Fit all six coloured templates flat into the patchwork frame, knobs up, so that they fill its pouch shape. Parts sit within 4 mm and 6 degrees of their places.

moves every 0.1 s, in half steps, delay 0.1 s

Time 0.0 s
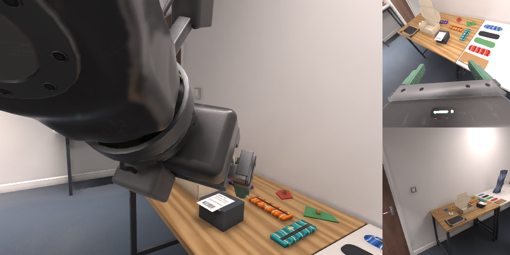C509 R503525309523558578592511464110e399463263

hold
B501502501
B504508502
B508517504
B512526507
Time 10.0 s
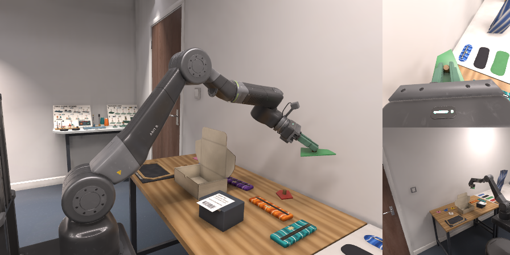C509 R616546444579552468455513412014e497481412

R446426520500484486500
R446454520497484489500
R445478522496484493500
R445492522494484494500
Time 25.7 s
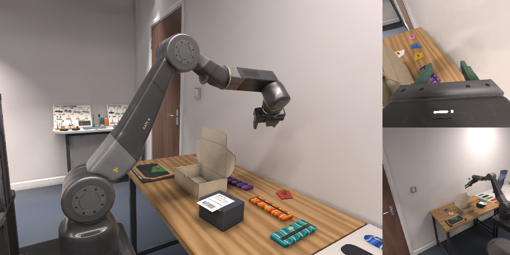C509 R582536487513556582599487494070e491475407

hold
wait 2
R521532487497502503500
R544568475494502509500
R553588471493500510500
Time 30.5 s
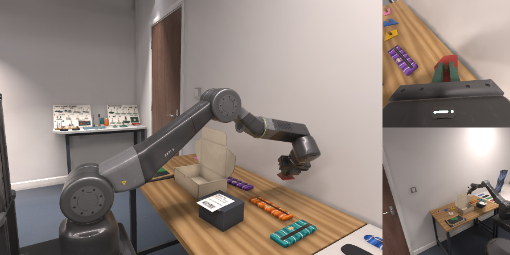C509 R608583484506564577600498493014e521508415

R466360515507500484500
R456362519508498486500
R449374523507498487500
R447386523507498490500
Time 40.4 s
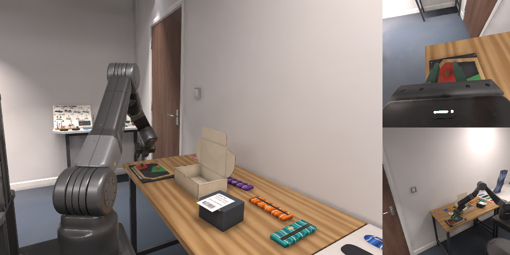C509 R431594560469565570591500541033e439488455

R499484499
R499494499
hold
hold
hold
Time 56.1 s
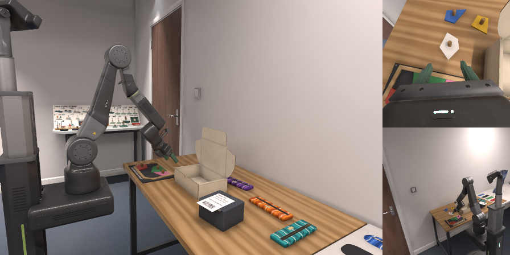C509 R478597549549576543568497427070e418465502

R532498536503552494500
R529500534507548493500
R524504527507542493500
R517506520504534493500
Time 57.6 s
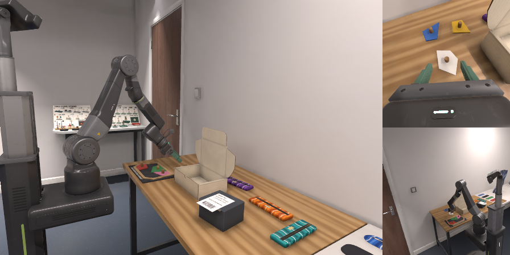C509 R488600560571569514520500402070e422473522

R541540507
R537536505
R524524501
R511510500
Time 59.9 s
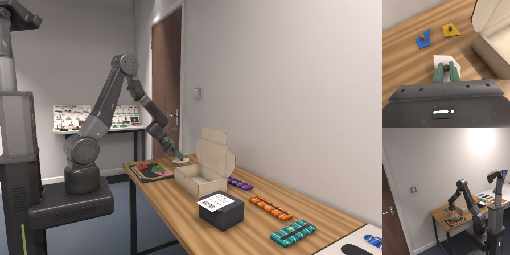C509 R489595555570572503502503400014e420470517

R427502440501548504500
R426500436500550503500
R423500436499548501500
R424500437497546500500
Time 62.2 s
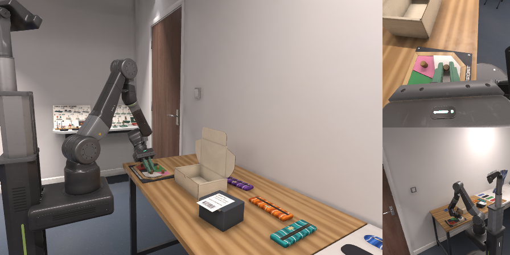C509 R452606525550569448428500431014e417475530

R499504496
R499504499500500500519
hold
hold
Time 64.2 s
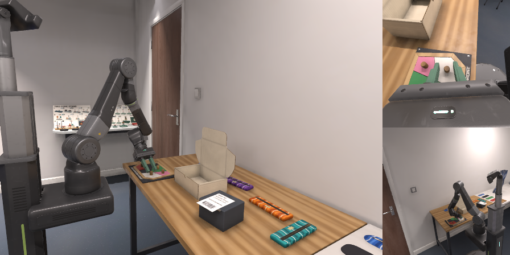C509 R452603525550569448428500430033e416474528

R533462546503492500500
R546470562503490500537
R563484576503488500500
R577494581503486500500
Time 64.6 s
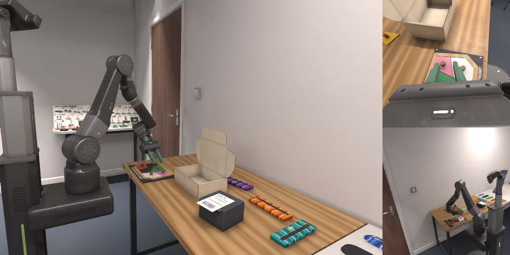C509 R461596537553570453433501426039e413471524

R590500577503488500500
R598500568501488499500
R604498557501490499500
R609498545499492499500
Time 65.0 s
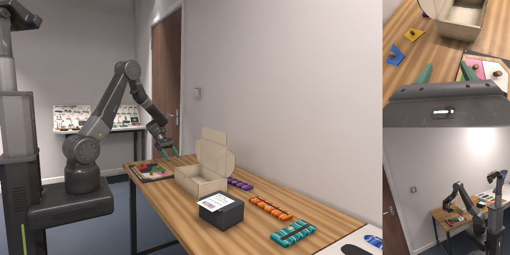C509 R482596554557571458440502420070e421476529

R616498533499492499500
R618500520500494497500
R615500506499496496500
R609502497497496497500
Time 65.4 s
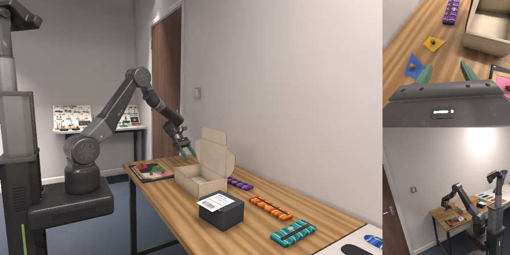C509 R510596560560570460443501418070e436486532

R592506492497498497500
R573508488
R549508490
R528506491500498497500
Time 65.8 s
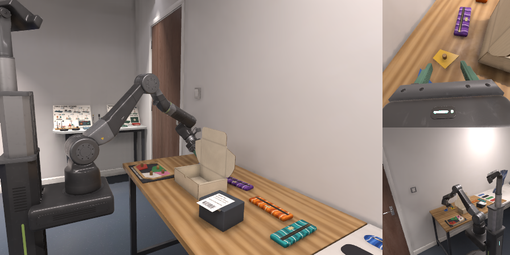C509 R526597558560569459444500417070e444492531

R513502496
hold
hold
hold
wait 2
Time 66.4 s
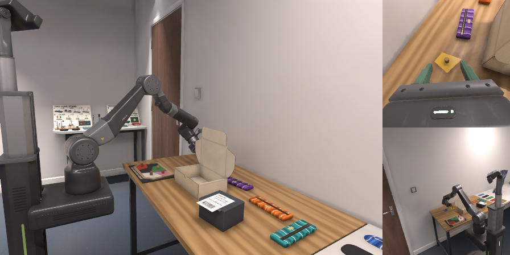C509 R529598558561568460445500417070e446493531

hold
R510514490500500500484
R522530483500502500463
R532538476
R531540474
R524530481
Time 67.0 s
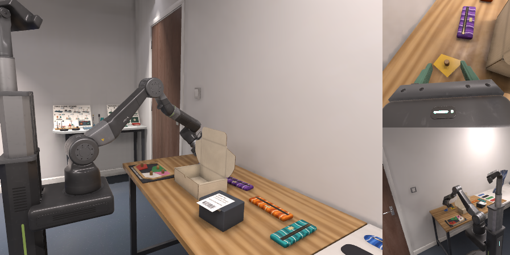C509 R533604555561568459444500417062e450497531

R514518489
R506506494
hold
hold
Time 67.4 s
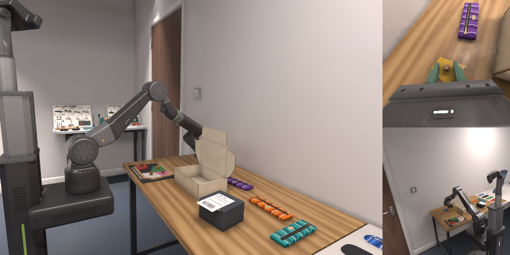C509 R537609552561568459444500417033e454501531

R499498499500500500466
hold
hold
hold
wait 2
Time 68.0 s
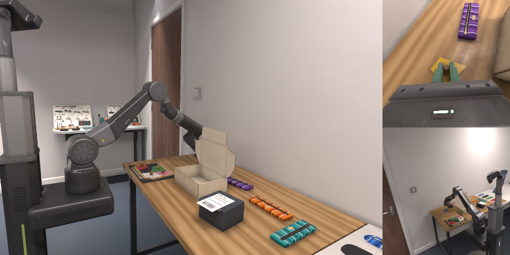C509 R537609552561568459444500417014e454501531

hold
hold
R499486499
R497472500
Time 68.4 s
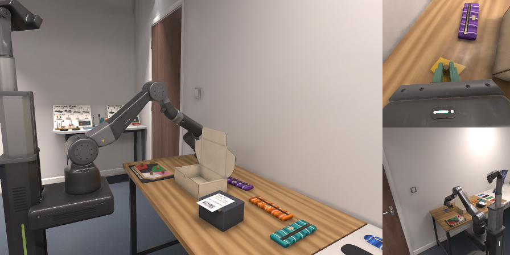C509 R537608552561568459444500417014e454501531

R490458504
R482448513
R468450524500498500500
R454460536503496500500
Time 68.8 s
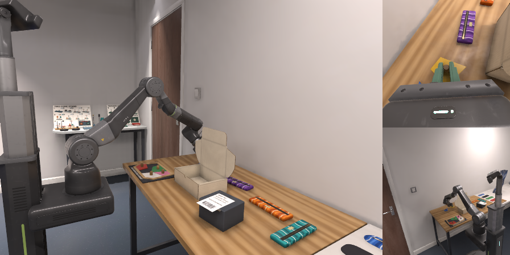C509 R533598555561568460445500417014e448494530

R434478545503494500500
R417492550503494500500
R404496552503494500500
R397498548503494500500
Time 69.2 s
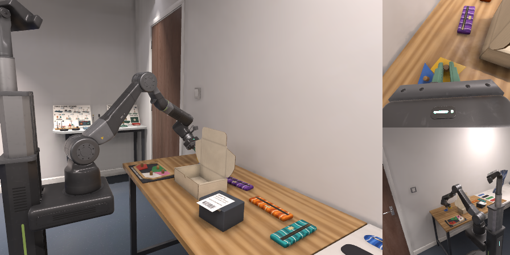C509 R519595565563568463448502415014e441490532

R393498538503494500500
R390500529503494500500
R391500520501494501500
R390500510499494501500
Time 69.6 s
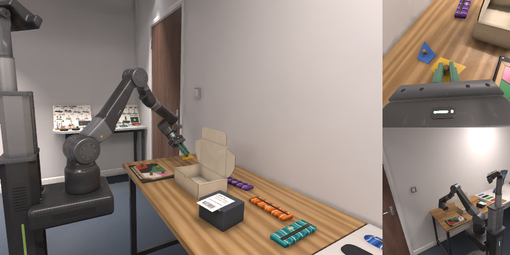C509 R492595574565569468453504412014e425483537

R387498498499494501500
R387498490500494500500
R389498481499494501500
R394502474496494501500
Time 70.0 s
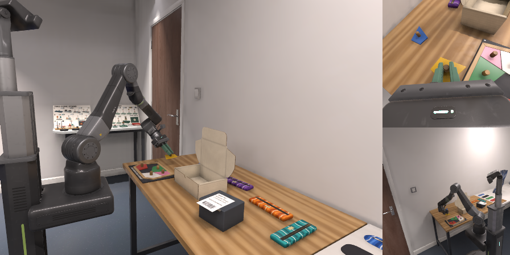C509 R467595573567569471458503409014e412478537

R406510470496492501500
R422518468497492500500
R443524472497496500500
R460528481497498500500
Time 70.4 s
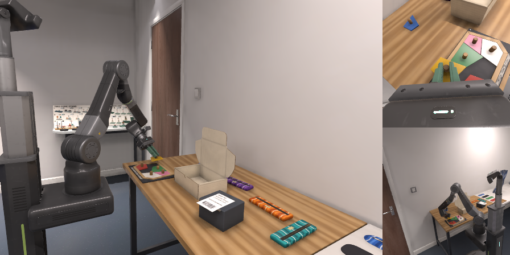C509 R450598567568568473463501407014e404476537

R479524488
R491518494500498500500
hold
hold
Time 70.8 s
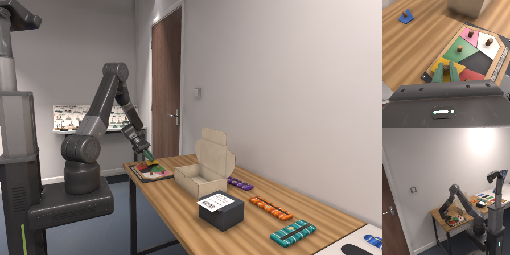C509 R446603566569568473464500407014e402478541

hold
hold
hold
R500500497
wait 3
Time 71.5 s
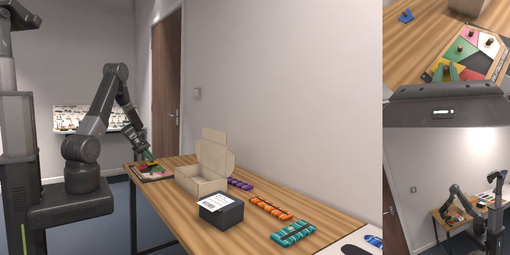C509 R446603566569568473464500407014e403478541

R501504499
R503510497500498500500
R503514497
R500512497
R500508500
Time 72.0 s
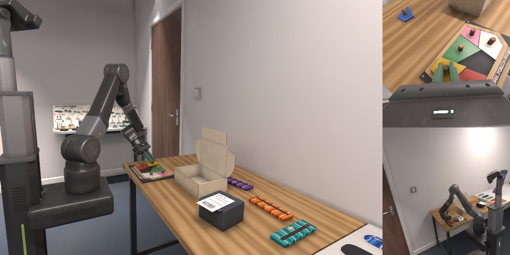C509 R447605566569568474465500406014e403479543

R500504500
R501504499
R501502499500500500519
hold
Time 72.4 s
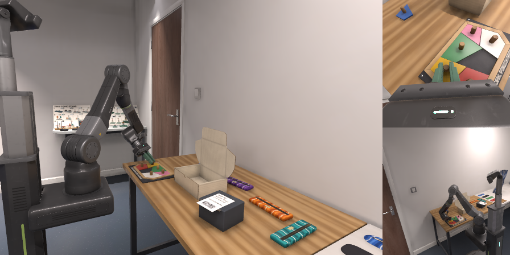C509 R447607566569568474465500406014e404480544

hold
R501500499
R500500497
hold
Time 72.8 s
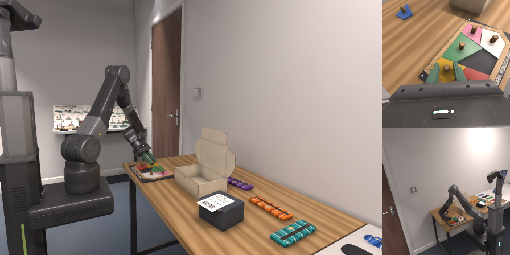C509 R447607566569568474465500406033e404480544

hold
hold
R500488497
R504476499
R514464500501498501500
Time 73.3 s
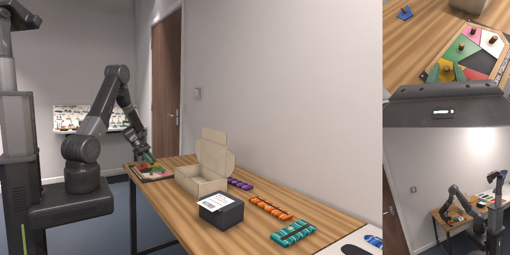C509 R447605566569568474465500406033e403480544

R527456504501496504519
R548460508503492506500
R567470512504490507537
R588484516503486508500
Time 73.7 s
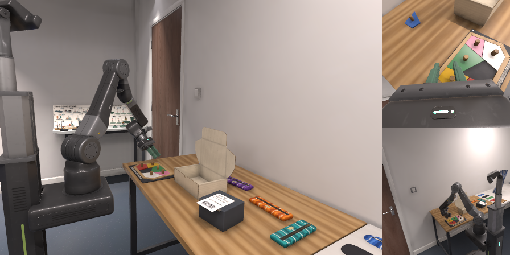C509 R455597567568570478469500405037e405475535

R603496520503480506500
R613500521504476504500
R618498523504474501500
R620498523501472499500
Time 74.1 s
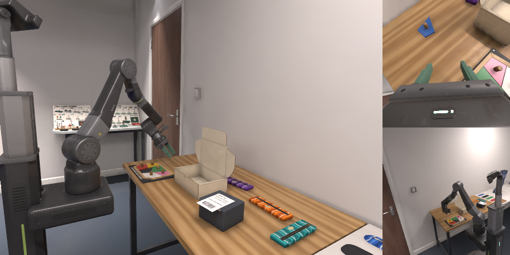C509 R479596572567574490484501401070e416475530

R619500524501470496500
R611500524501470493500
R601500520500472492500
R582504516500476492500
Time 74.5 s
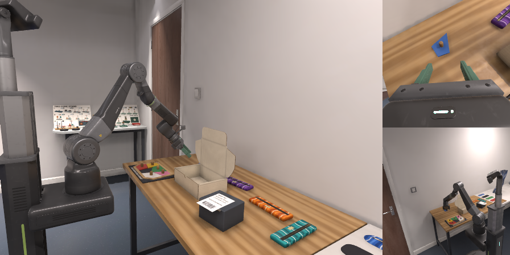C509 R505596578569572505506501400070e428479528

R564508512500480492500
R541508509500486494500
R523504505500492497500
R510502501
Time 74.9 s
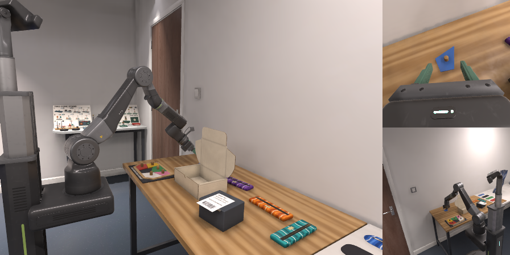C509 R517598580571569513518500402070e436483527

hold
hold
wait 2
R513512501501500499484
R527528504501500499463
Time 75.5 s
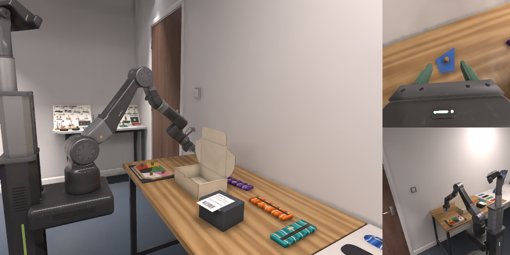C509 R518599580572568514519500402070e438485528

R537540505500500500500
R540538508
R528528505
R516516501
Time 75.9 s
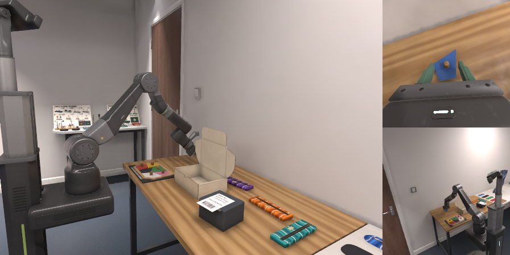C509 R526606582572568514519500402049e444491531

R506506500
R501502499
hold
R499498499500500500467
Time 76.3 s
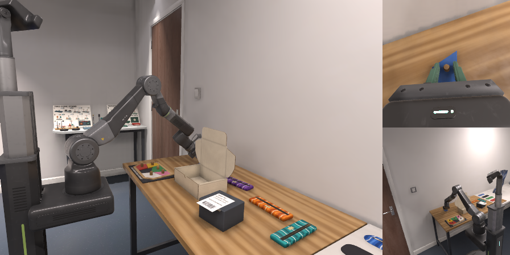C509 R528609582572568514519500402033e446494532

hold
hold
hold
hold
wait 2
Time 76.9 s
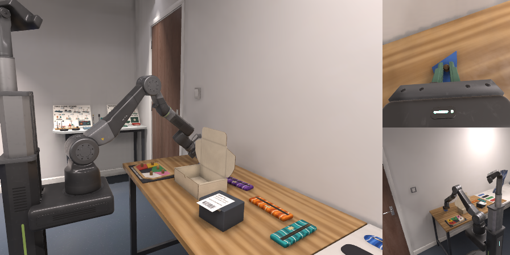C509 R528609582572568514519500402014e446494532

hold
R499486499
R499472499
R491458494499496499500
R482450490497490500500
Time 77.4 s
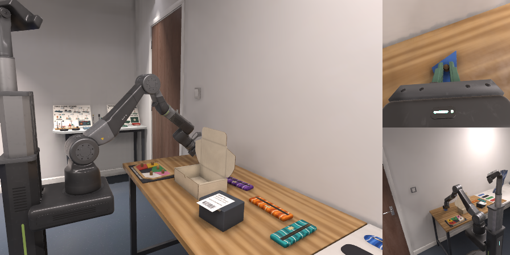C509 R528605582572568514520500402014e445492531

R467450485496482499500
R454460478493474496500
R436476471491462494500
R420490464490454496500
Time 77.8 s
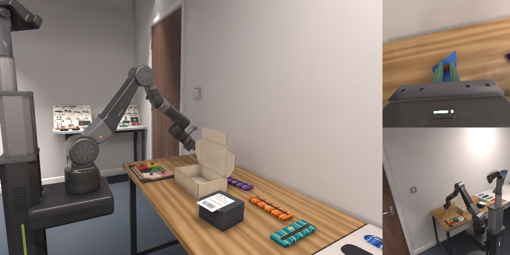C509 R517595578569567526540494409014e437480522

R408498460490450499500
R399502457491446497500
R395502453493444499500
R391504455494444500500
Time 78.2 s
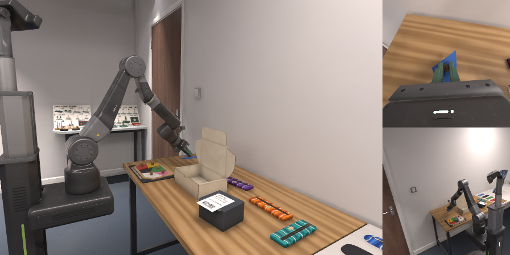C509 R499595570558568544569487429014e431474514

R389504453497446503500
R391504452499446504500
R391502452500446506500
R391502452501448507500
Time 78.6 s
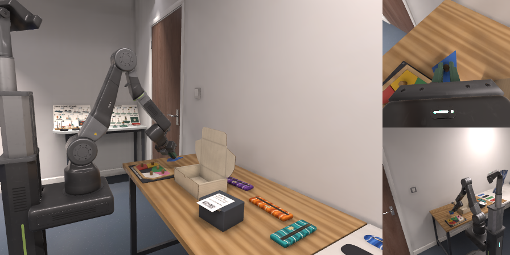C509 R475595560535570563592487463014e424467504

R393502452502448510500
R399504454502450510500
R410512460503458511500
R426520467503464511500
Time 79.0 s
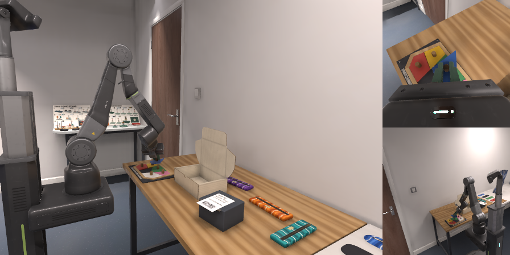C509 R452596550505570572600493500014e421465498

R446526475502472510500
R463528483501482507500
R479526490501490504500
R491520494
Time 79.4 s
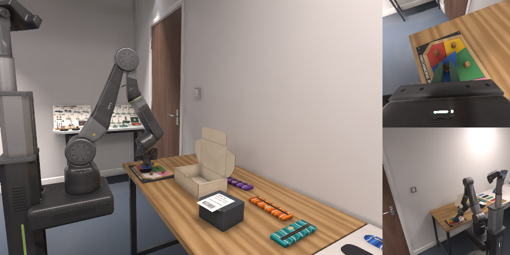C509 R441601545487568572598500518014e428468499

hold
R500502500
hold
hold
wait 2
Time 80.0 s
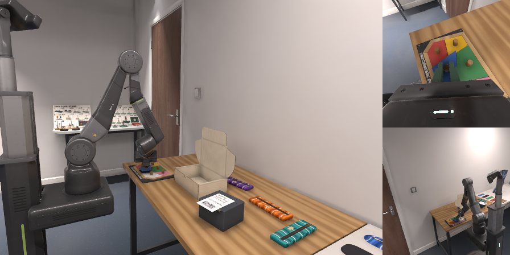C509 R441603545487568572598500518014e432470500

hold
R499500499500504500500
R500500500500508500500
R500504500501506499500
R499508499501504499500
R499510499
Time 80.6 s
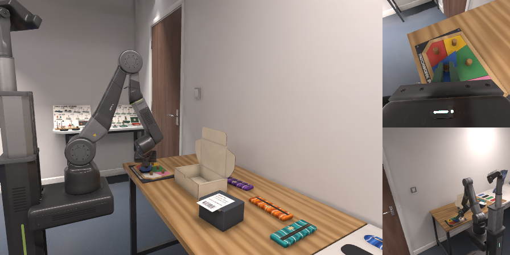C509 R441604545490568573599500515014e433471500

R497510500
R499508499
R499506499
R499504499
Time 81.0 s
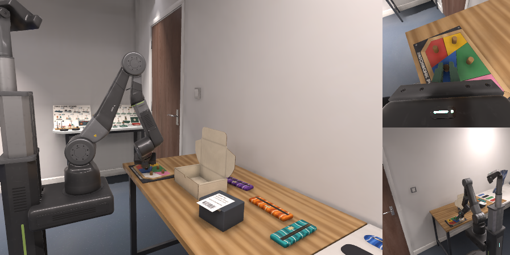C509 R441606544490568573599500514014e436473500

R499504499500500500519
hold
hold
hold
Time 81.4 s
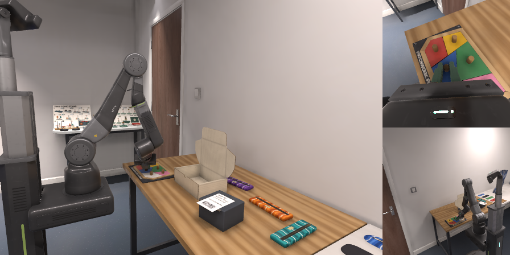C509 R441607544490568573599500514027e437473501

hold
hold
R499492499
R500480497
R498466490
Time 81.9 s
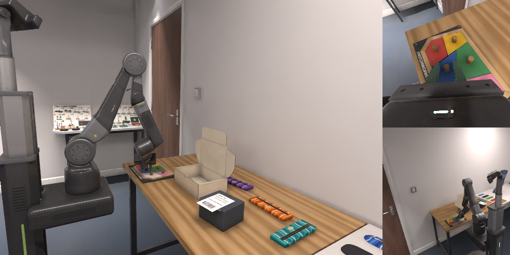C509 R441605544490568573599500514033e434471500

R500456480500500500525
R504446465
R507440453500500500540
R506438445500500500540
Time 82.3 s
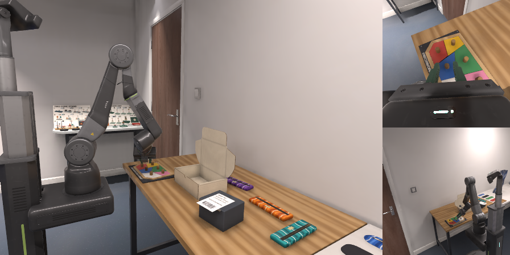C509 R442594537490568573599500514033e420463491

R506440442500500500540
R508444443500500500540
R506452448500500500540
R504466462
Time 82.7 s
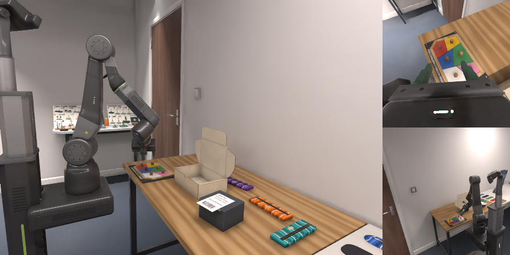C509 R443581524491568573599499513088e404459483

R504478476
R503488489
hold
hold
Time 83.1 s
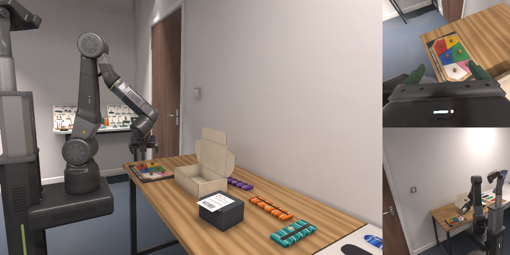C509 R444578521490568573599500513109e401458482

hold
hold
hold
R500500503
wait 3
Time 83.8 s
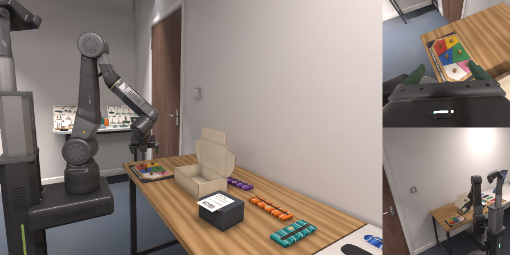C509 R444578521490568573599500513109e401458482

hold
hold
hold
hold
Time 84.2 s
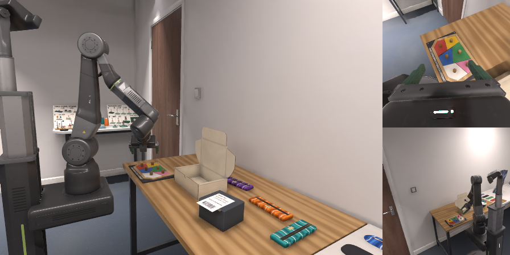C509 R444578521490568573599500513109e401458482

hold
hold
hold
hold
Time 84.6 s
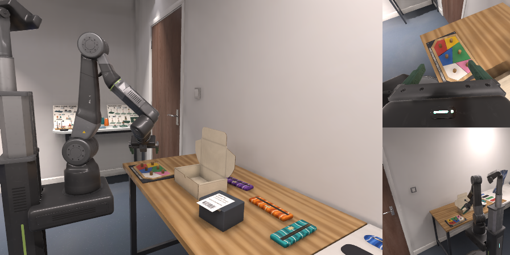C509 R444578521490568573599500513109e401458482

done
